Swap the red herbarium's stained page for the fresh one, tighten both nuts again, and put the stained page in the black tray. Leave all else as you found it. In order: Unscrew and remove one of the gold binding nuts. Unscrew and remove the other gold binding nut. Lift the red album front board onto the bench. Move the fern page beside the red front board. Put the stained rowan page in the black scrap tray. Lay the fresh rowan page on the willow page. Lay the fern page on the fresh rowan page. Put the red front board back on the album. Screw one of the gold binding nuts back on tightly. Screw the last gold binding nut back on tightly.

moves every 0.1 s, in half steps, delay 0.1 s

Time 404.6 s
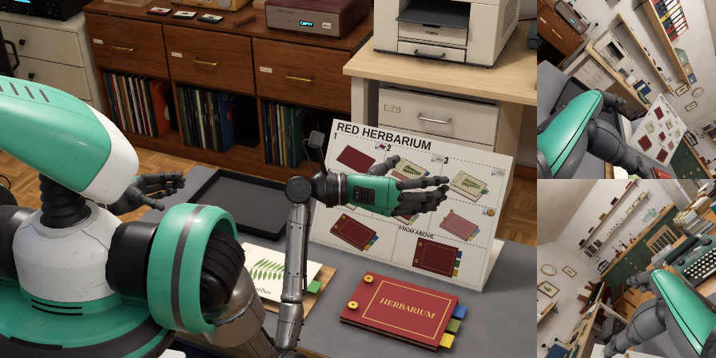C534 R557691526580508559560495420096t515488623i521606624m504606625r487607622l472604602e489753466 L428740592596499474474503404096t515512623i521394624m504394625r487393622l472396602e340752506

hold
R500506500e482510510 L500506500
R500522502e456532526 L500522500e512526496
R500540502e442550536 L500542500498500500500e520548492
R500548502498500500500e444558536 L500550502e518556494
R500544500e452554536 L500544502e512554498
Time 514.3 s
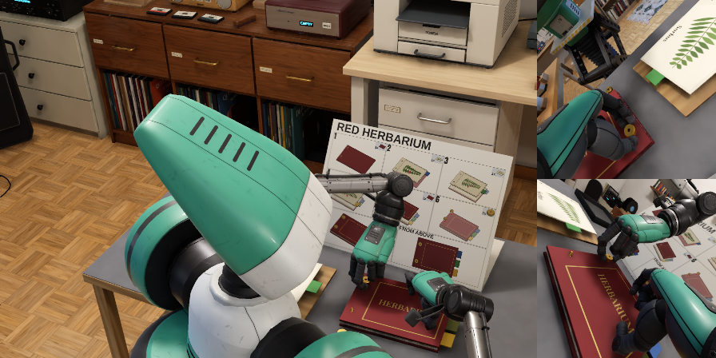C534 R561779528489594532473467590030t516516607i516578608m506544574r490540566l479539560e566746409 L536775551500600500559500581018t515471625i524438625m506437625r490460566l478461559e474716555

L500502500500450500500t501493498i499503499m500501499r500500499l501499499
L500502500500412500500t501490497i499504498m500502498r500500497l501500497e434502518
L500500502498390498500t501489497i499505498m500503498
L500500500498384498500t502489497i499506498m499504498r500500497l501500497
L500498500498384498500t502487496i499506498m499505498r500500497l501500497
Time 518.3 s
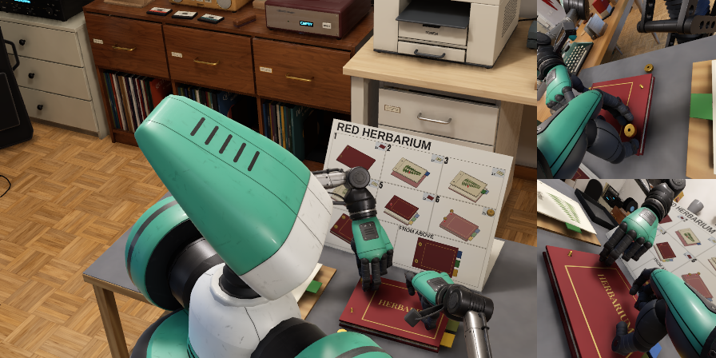C534 R561779528489594532472467590030t516516607i516578608m506544574r490540566l479539560e566746409 L537775551502600500499500600030t515476624i523431626m506431625r490459566l479460559e462719557

L500500500504618504500e596480484
Rt500499500 L500500502504590504500
L500498504502546504500e534482494
hold
hold
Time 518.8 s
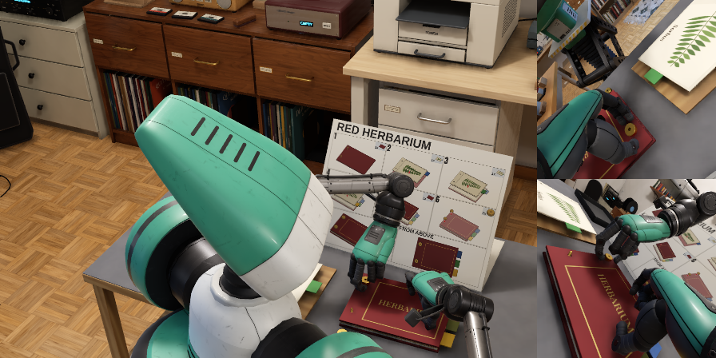C534 R561779528489594532473467590029t516516607i516578608m506544574r490540566l479539560e566746409 L537775551500600499565500576030t515476624i523431626m506431625r490459566l478461560e476716555

Li500502500
L500502500502496500500t500495500i500506499m500506500
L500500500500492500500t500490500i500506499m500510500
L498500502500490500500t500493500i500506500m500505500
L500500502500490500500i500504500m500505500
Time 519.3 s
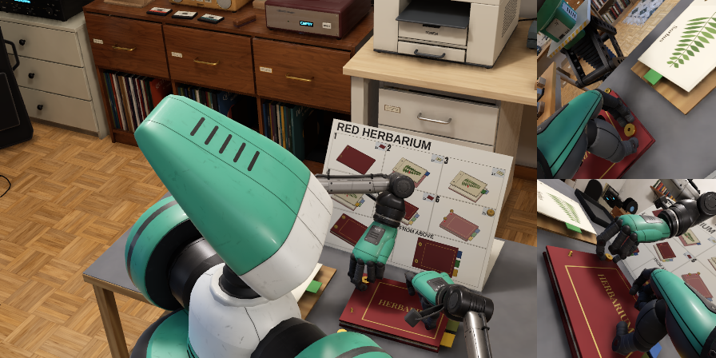C534 R561779528489594532473467590029t516516607i516578608m506544574r490540566l479539560e566746409 L537775551500600500562500578018t515470624i523436625m506437626r490459566l478461560e475716555

L500500500500490500500t501500500i500502500m500501500
L500500500500482500500t502493498i500502499m500505498r500500499l500499499
L500502500500448500500t502485495i499505498m500508496r500500497l501500497
L500502500500412500500l501499497e436502516
L500500502498390500500r500500497
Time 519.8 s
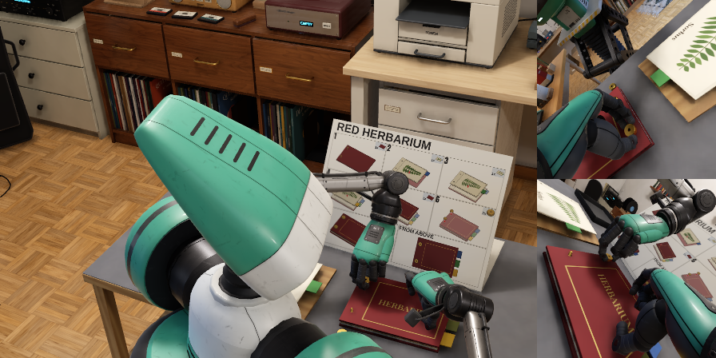C534 R561779528489594532473467590029t516516607i516578608m506544574r490540566l479539560e566746409 L536775551500600501539500592014t515468624i524439625m507439625r490459564l479461558e468717557

L498500500498384498500t502485495i499506498m499508497r500500497l501500497
Rt501498499 L498500500498384498500t502483494i499507497m499509496l500500498
L498500500498384498500t502482494i499508497r500500497l500500498e390478506
L500500500500384498500r500500497l500500498
L500498498500386498500l500499498
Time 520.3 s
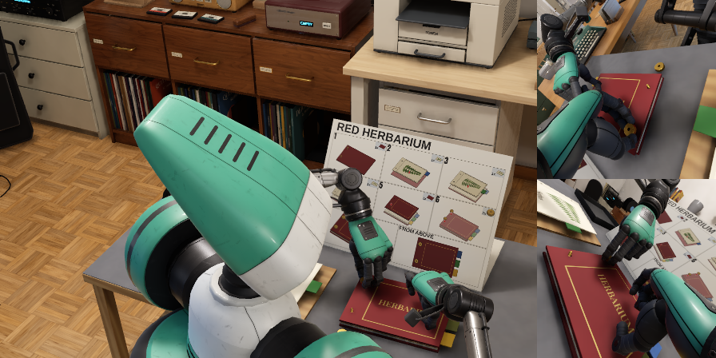C534 R561779528489594532472467590030t516516607i516578608m506544574r490540566l479539560e566746409 L536775551499600500442499582013t515467624i524439624m506439625r490459560l479460554e442714559

L500500498498396498500r500499497l500499498
L500500498498406498500
L500500498500414498500
L500500496500418500500r499499499l500499499
L500500496500418500500e490514494
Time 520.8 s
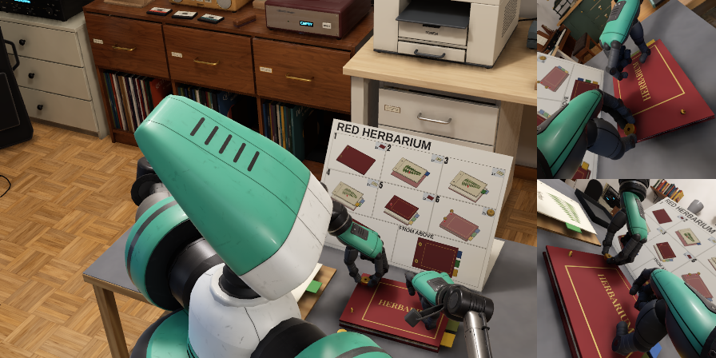C534 R561779528489594532472467590030t516516607i516578608m506544574r490540566l479539560e566746409 L536775551500600500400499509013t515467624i524439624m506439625r490459557l478459552e430709558

L502500496500412500500e502538492
L502500498500398500500
Rt501498500 L502500498500388500500
L504500500502384500500
L502498500502408500500
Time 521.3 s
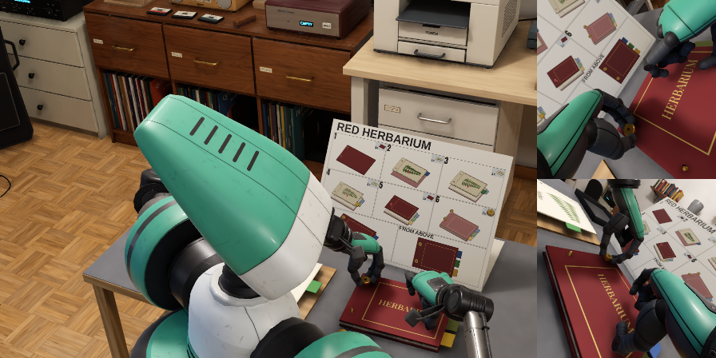C534 R561779528489594532472467590030t516516607i516578608m506544574r490540566l479539560e566746409 L536775551500600499429499430013t514467624i524439624m506438625r490458557l478458551e438721556

L502498500502452500500
L502500500502486502500
L502500500502498502500t502486495i498506498m500508497r500499499
Lt501489497i499505499m500507498
Li499505499
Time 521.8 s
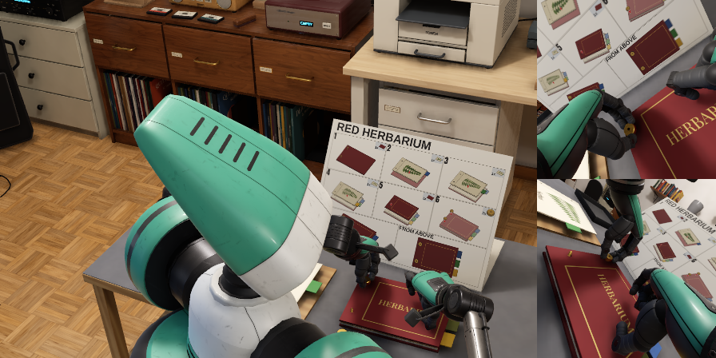C534 R561779528489594532472467590030t516516607i516578608m506544574r490540566l479539560e566746409 L536775550500600500454500411014t515467624i524438625m506438625r490457556l478458551e443725555

L500500500500502500500t501494499i500503500m500504499
L500500500500506500500t500499500i500500499m500500499r500501500
L500500500500532500500t500500499i500499500m500499500
L500502500500574502500t500501499i500498499m500498499
L500500500500602500500t500501500i500498500m500498500
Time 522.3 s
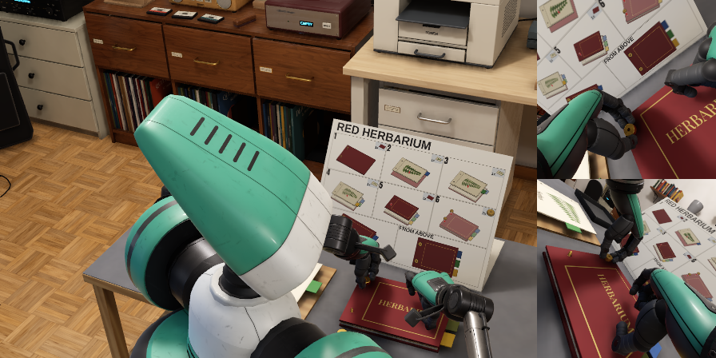C534 R561779528489594532472466590030t516516607i516578608m506544574r490540566l479539560e566746409 L536775550500600500441500419017t514469624i524437625m506437625r490458556l478458551e437721556

L498500500498612500500t500502500i500497500m500497500
L498500500498608500500t500505500i500495500m500494500r500501502l501502502
L500498504498598498500t501505500i500496500r500501506l501503503e484464504
L502498504500590496500i500497501m500497500l500502505
L502498506500588498500
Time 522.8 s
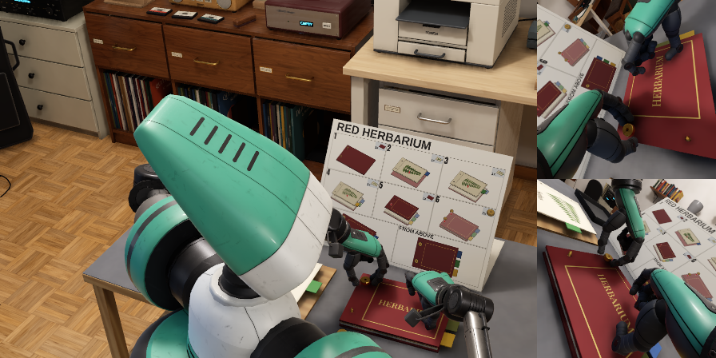C534 R561779528489594532472466590030t516516607i516578608m506544574r490540566l479539560e566746409 L536775550499600500400499498028t515474624i524432625m506431625r490459560l479461554e430711557

L502500502498590500500r500500502l501500503
L502498502498594500500r500500502l501500502
L502500500498602500500t500501501r500500502
L502500500500612500500r500500502l500500502
L502500500500618500500r500500502
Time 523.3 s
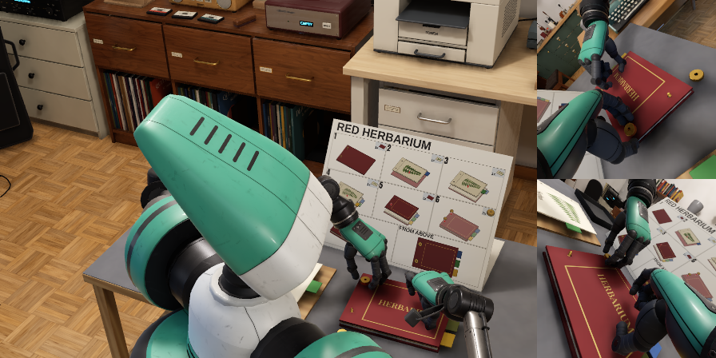C534 R561779528489594532472467590030t516516607i516578608m506544574r490540566l479539560e566746409 L536775551500600500432500574030t515476624i524431626m506430625r490459564l479461558e443718558

L502500500500618502500e612516498
L502502500500618502500e614498494
L502500502502618502500
L500498502502620502500
L500500500502608504500e584478486
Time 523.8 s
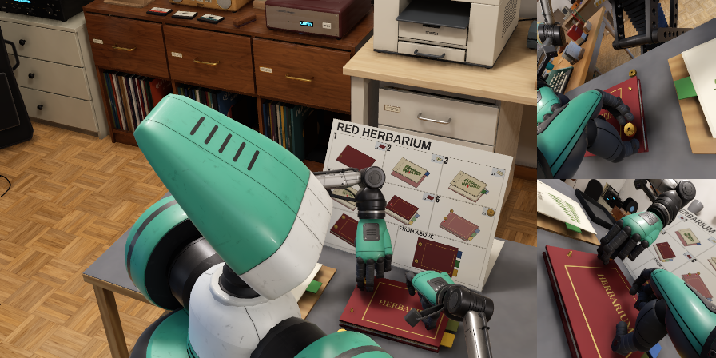C534 R561779528489594532472467590030t516516607i516578608m506544574r490540566l479539560e566746409 L537775551502600500529500596030t515476625i524431626m506430625r490459566l478461559e469719556

L500500500502568504500
hold
hold
hold
hold
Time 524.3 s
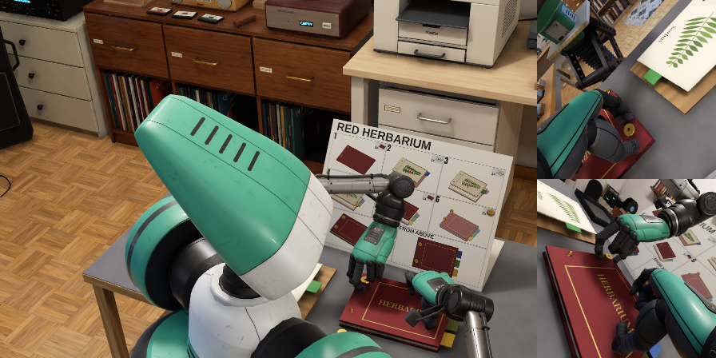C534 R561779528489594532472467590030t516516607i516578608m506544574r490540566l479539560e566746409 L536775551500600500565500576030t515476625i524431626m506430625r490459566l478461559e475716555

Rt500498500 L502500500500496500500t500495500i500504500m500503500
L502500500500492500500t500494500i500506500m500509500
L500500500500490500500t500494500i500506500m500510500
L500500500500490500500t500494500i500506500m500505500
L500500500500492500500t500498500i500501500m500500499
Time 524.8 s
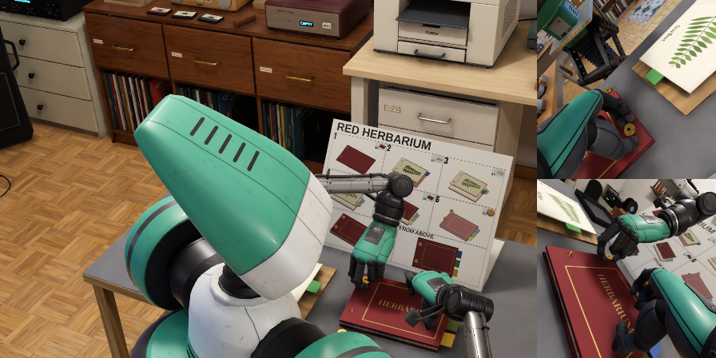C534 R561779528489594532472466590030t516516607i516578608m506544574r490540566l479539560e566746409 L536775551500600500560500580018t515470625i524437626m506438626r490459566l478461559e474716555

L500500500500484500500t500493498i499503499m500502499r500500499
L500500500500448500500t501488496i499505498m500505498r500500497l501500497e466500510
L500502500500410500500t501487495i499507497m499507497
Rt501497500 L500500500498390500500t501486495r500500497
L498500500498386500500t501485495i498507498m499507497r500500497l501499497e398496516
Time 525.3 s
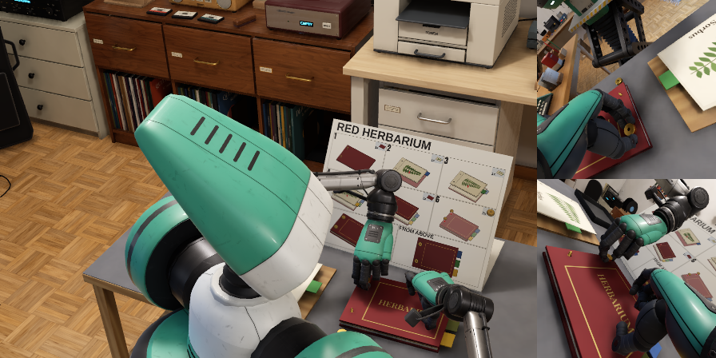C534 R561779528489594532473466590030t516516607i516578608m506544574r490540566l479539560e566746409 L536775551500600501520499598014t515468624i524439625m506439625r490459563l479461557e463717558

L500498500498384498500t501483494i498508497m500507497
L500498500500384498500t501482494m500508497r500500497
L500498500500384498500i499509497r500499497l500500498
L500498498498386498500l500500498
L500500498498396498500
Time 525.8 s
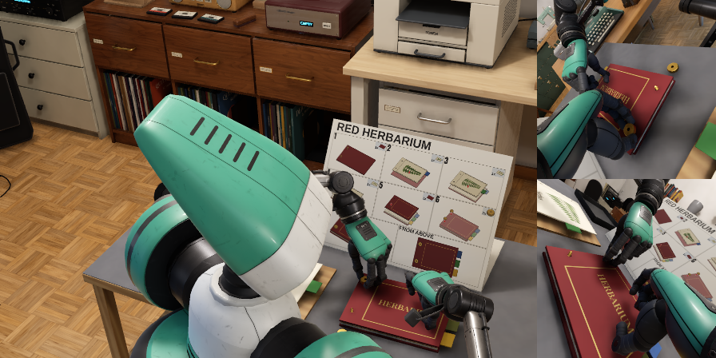C534 R561779528489594532472466590030t516516607i516578608m506544574r490540566l479539560e566746409 L536775551499600501427499568013t515467624i524439625m506439625r490459559l479460553e438713559

L500500498500406498500r500499498l500499499
L500498498500414498500
L500498496500418498500
Rt501497500 L502500496500418498500r499499499l500499499
L502500496500412500500e504536492
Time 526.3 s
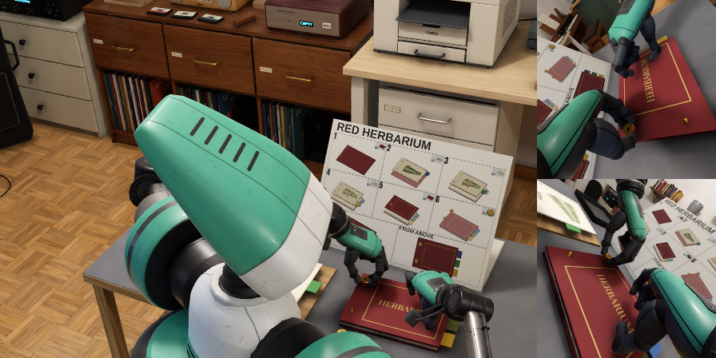C534 R561779528489594532473466590030t516516607i516578608m506544574r490540566l479539560e566746409 L536775551499600500400499495013t514467624i524439625m506439625r490458557l479459552e430710558

L502500498500398500500
L502500498502388500500
Rt501496500 L504498500502384500500
L504498500502408500500
L502498500502450500500
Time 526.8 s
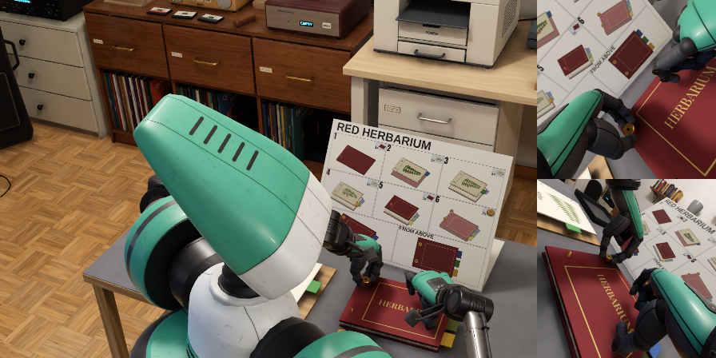C534 R561779528489594532473466590030t516515607i516578608m506544574r490540566l479539560e566746409 L536775550500600499443499418013t514467624i524439625m506439625r490457556l478459551e441724556

R500512498
hold
Rt500496499
hold
L502496500t503483494m500510496
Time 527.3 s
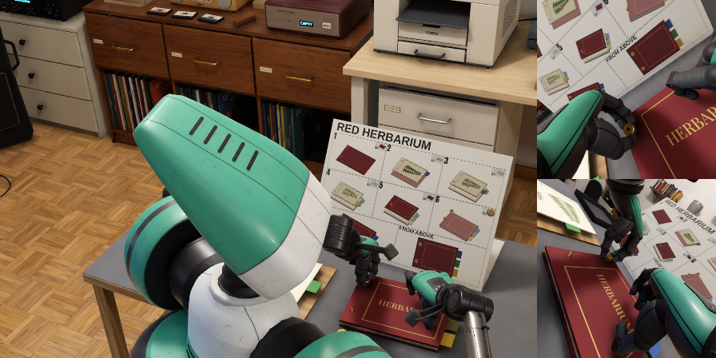C534 R561779528489594532473466590031t516515607i516578608m506544574r490540566l479539560e566746409 L536775550500600500454500411013t514467624i524439625m506439625r490457556l478459551e443725555

L502494500
L502492500
Rt501495499 L500492500
hold
hold
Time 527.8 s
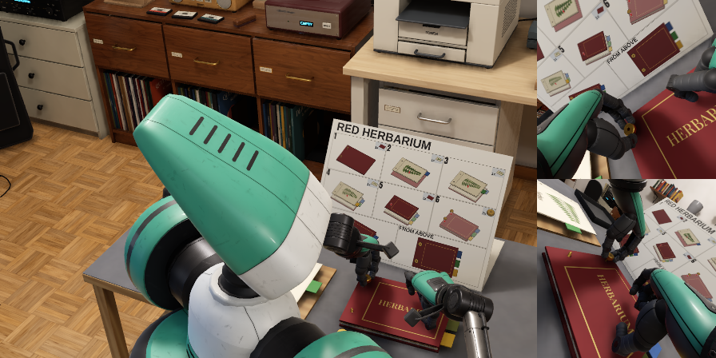C534 R561779528489594532473466590031t516515607i516578608m506544574r490540566l479539560e565746409 L536774550500600500454500411013t516467624i524439625m506439625r490457556l478459551e443725555

Lt501489497i498506499m500506498
hold
Li498507498
Lm500506497
hold
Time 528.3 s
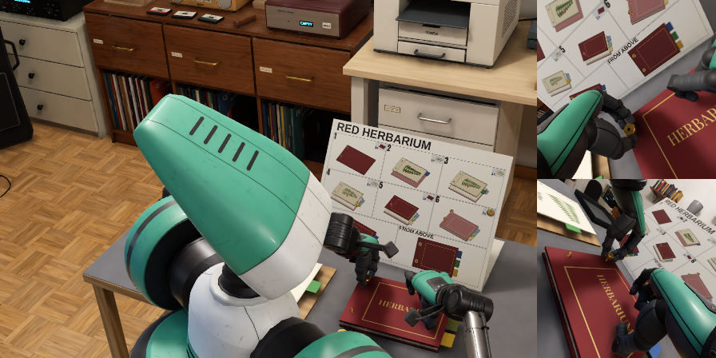C534 R561779528489594532473466590031t516515607i516578608m506544574r490540566l479539560e566746409 L536774550500600500454500411014t516468624i523439625m506439625r490457556l478459551e443725555

Rt501495499
L502494502500506500500
L504482504500514500500
L506478510500530500500
Rt501494499 L508486516500550500500
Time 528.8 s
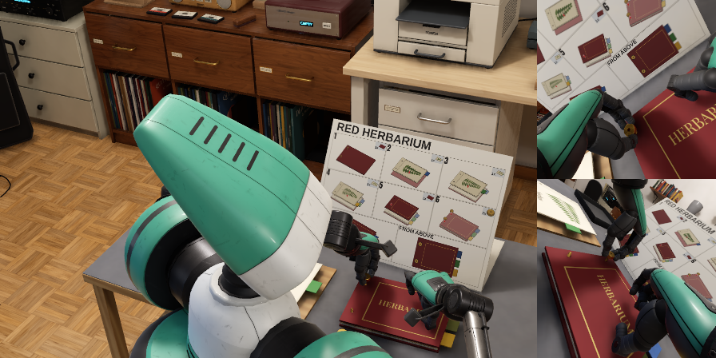C534 R561779528489594532473466590031t516514607i516578608m506544574r490540566l479539560e565746409 L537771551500600500448500414014t516468624i523439625m506440624r490457556l478459551e441723556

L510496522500564500500t500486496
L512500522500570500500t501484495i499507498m500506498
L512500522500572500500t501482494i499508497m500507497
L512500522500572498500t501481494i499509497m499508497
L512500524500570498500t501482494
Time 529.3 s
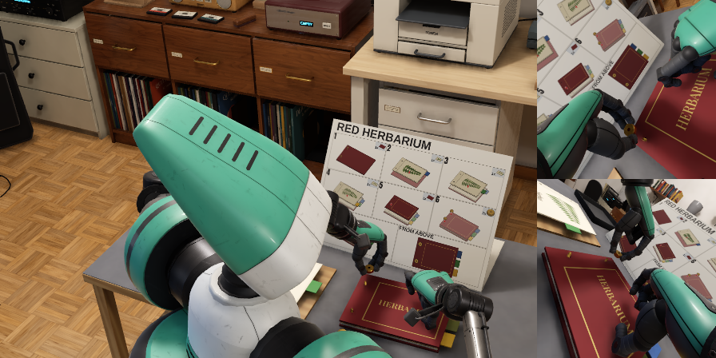C534 R561778528489594532472466590032t516514608i516578608m506544574r490540566l479539560e566746409 L539770556499600500410499457014t515468624i523439625m507439625r490457556l478459551e433715557

L512500524500568498500
Rt502494499 L512500524500568498500
L512502522498564498500
Rt502493499 L510508520500558500500
L508520516500550500500
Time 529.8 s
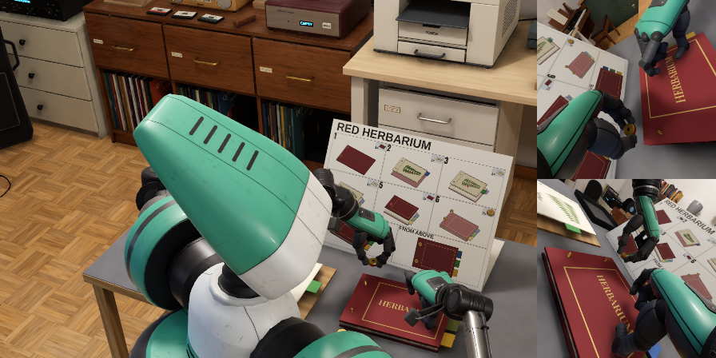C534 R561778528489594532472466590032t516514608i516578608m506544574r490540566l479539560e566746409 L542771561500600500401500514013t515467624i524439625m505439625r490457556l478459551e436716558

L506532512500536500500
L504542506500518500500
L502542500
L500530500t501485495i499508497m501507497
L500514500t501489497i499506498m501506498
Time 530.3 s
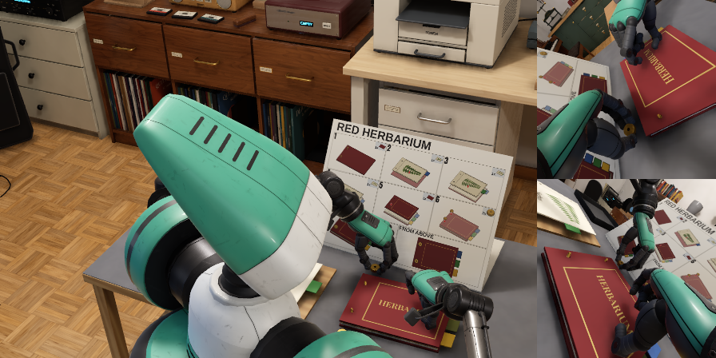C534 R561778529489594532472466590032t516513608i516578608m506544574r490540566l479539560e566746409 L543780563500600500406500535013t515467624i524439625m505439625r490457556l478459551e441720557

hold
L502502500t501488496
hold
hold
Lt500494498i499503499m500503498
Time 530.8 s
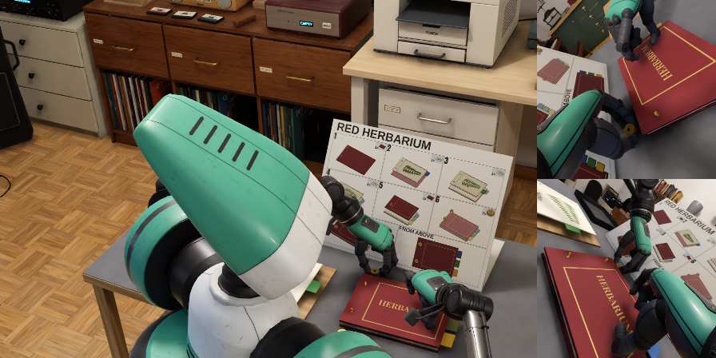C534 R561778529489594532472466590032t516513608i516578608m506544574r490540566l479539560e566746409 L543781563500600500406500535014t515468624i524439625m507439625r490457556l478459551e441720557

Lt500500501i500501500m500501500
Lt500501500i500499500m500499500
Lt500501500i500498500m500498500
Lt500502500i500497500m500498500
Lt500503500i500497500m500497500
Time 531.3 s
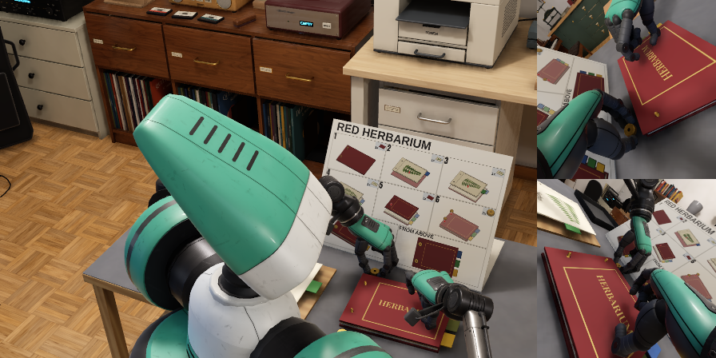C534 R561778529489594532472466590032t516513608i516578608m506544574r490540566l479539560e566746409 L543781563500600500406500535018t515470624i524437625m507437625r490457556l478459551e441720557

Lt500508500i500494500m500493500r500502503l500500502
Lt501508500m500494500r501503504l500501503
Rt501494499 Lt501507500r500502506l501502506
Lt501504500
R502510496 L500490500t500501500r500500503l500500503
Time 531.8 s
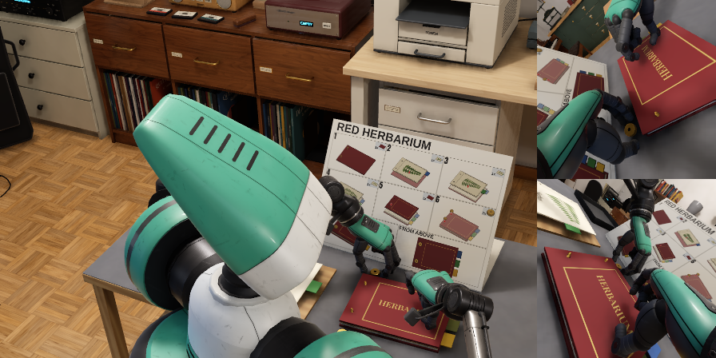C534 R561778529489594532472466590032t516513608i516578608m506544574r490540566l479539560e566746409 L543781563500600500406500535033t515478624i524431625m507430625r490460561l478460555e441720557

R502500496 L500472500t500498500r500500502l500500502
R502490496 L498456494500494496500r500500502l500500502e482474506
R502476496 L492452482500484490500r500500502l501501502
R508464498502496500500t500502499 L484456472498476484500r500500502
R516456498500492498500t499506499 L478464466498472480500
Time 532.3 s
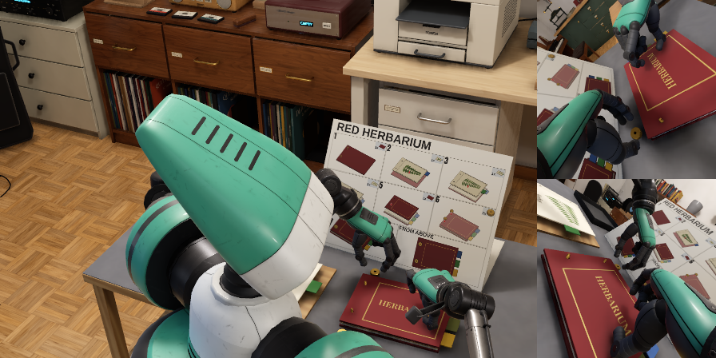C534 R561775528489594532473466590037t517508609i516578608m506544574r490540566l479539560e567745409 L542772561504600500404504528031t515477624i524431625m507430625r490460565l479461559e433714558

R528456500498488498500t499507498 L478472464498470480500
R538458498498484498500 L480474462496468480500
R542462498498484498500 L480474462496468480500
R540464498498486498500 L478474462496470480500
R530472498498488498500 L482476464498474482500
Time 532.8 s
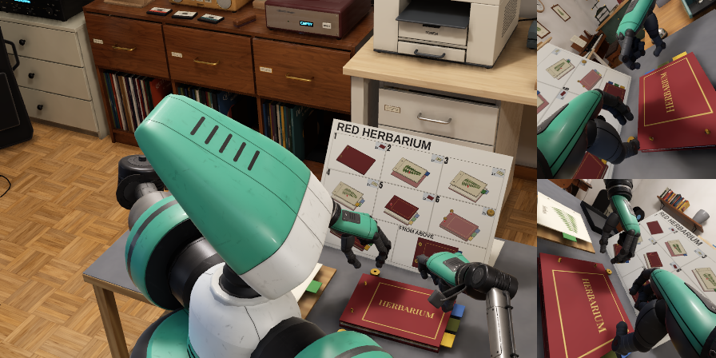C534 R570765527487595529461468586029t516516607i516578608m506544574r490540566l479539560e571738413 L537765552522598502402522501031t515477624i524431625m507430625r490460566l479461559e419704555

R524478498498490498500 L486482472498478486500
R516486500 L492488482498486490500
R508492500500496500500
R500500500500498500500
L500500500
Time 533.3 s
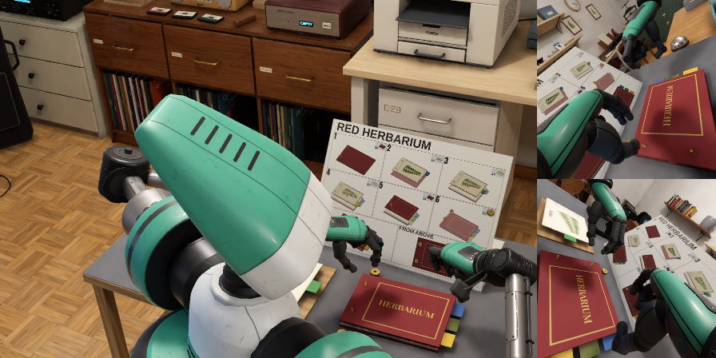C534 R574761527485595528455469584029t516516607i516578608m506544574r490540566l479539560e572736416 L535761547531595504406531487031t515477624i524431625m507430625r490460566l479461559e416700553

hold
hold
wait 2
R500502500 L500498500
hold
hold
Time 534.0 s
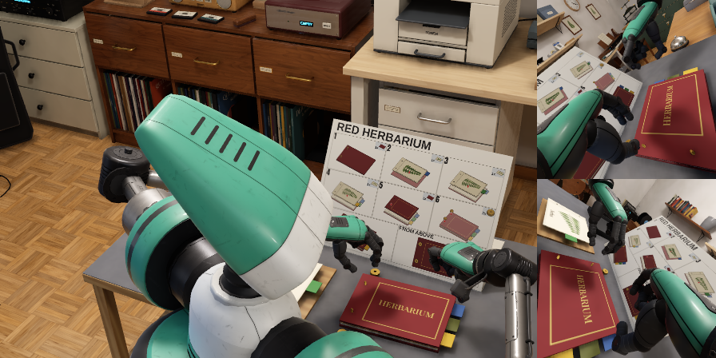C534 R574761527486595528455469584029t516516607i516578608m506544574r490540566l479539560e572736416 L535761547531595504406531488031t515477624i524431625m507430625r490460566l479461559e416700553

hold
Lt500501500i500498500m500501500
Lt499508502i498489502m499509494
Lt499521502i496476502m498522478
Lt500530500i493470499m499522463
Lt500527497i494476496m502516459
Li495487496m501506475
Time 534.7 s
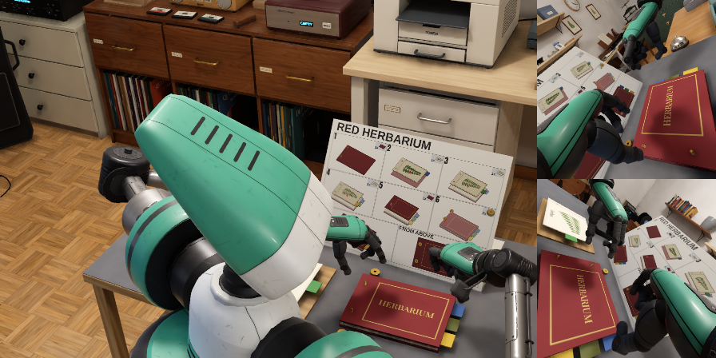C534 R574761527486595528455469584029t516516607i516578608m506544574r490540566l479539560e572736416 L535761547530595504406531488058t515501626i519402626m506454595r490460566l479461559e416700553

Lt500507498m500501488
Lm500500495
hold
hold
hold
R500510498494500496500 L498510500498500506500t500493502i500503501
